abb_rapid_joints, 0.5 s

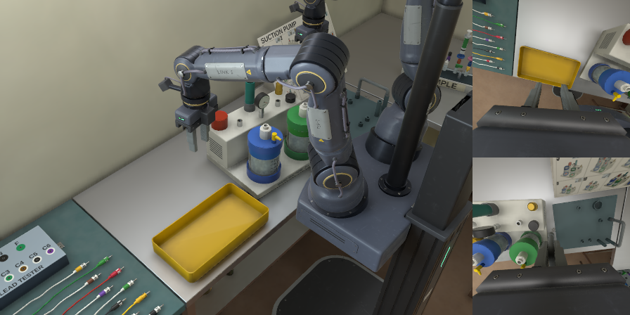R joints -45 22 -42 100 -6 65 10, 431 -186 295, 0 0 -100, -5 -100 0, 11. L joints 47 0 30 103 -20 73 -2, 350 377 324, -1 0 -100, 17 -99 0, 39. Torso joints 580. Base. Camera -383 999 1121, 52 -54 -66, -72 -70 0
T_ROB_R: MoveAbsJ [-45.4,21.9,-42.2,100.2,-6.2,65.0,10.5], vmax, fine, tool0;
T_ROB_R: g_MoveTo 11.1;
T_ROB_L: MoveAbsJ [47.0,-0.3,29.9,103.0,-20.0,72.6,-1.9], vmax, fine, tool0;
T_ROB_L: g_MoveTo 38.6;
Set_torso [579.7];
Set_base [0.0,0.0,0.0];

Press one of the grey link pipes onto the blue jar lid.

T_ROB_R: MoveAbsJ [-52.9,31.8,-36.8,87.8,-0.5,72.7,23.1], vmax, fine, tool0;
T_ROB_R: g_MoveTo 0.1;
T_ROB_L: MoveAbsJ [47.0,-0.3,29.9,102.9,-19.9,72.6,-2.0], vmax, fine, tool0;
Set_base [-0.1,0.0,0.0];
